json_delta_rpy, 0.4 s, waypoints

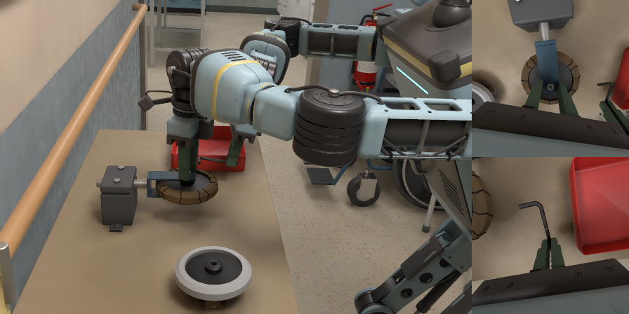R 506 -89 63, 21 -1 -98, 4 -100 2, 6. L 603 52 107, 1 1 -100, -34 -94 -1, 30. Base. Camera 588 984 580, -8 -90 -43, -100 6 6

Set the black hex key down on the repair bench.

{"right": {"position": {"x": -39.3, "y": 1.9, "z": -31.2}, "rotation": {"roll": 0.5, "pitch": 11.8, "yaw": -2.8}, "grip": 0.00}, "left": {"position": {"x": 0.1, "y": 0.0, "z": -0.1}}}
